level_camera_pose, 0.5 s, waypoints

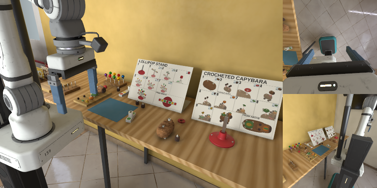R -162 219 444, 0 100 0, -41 0 -91, 110. Base. Camera 631, 0 43 91, 100 1 0
R460555361500600500459500409110 B500500500

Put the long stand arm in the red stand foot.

B515501558
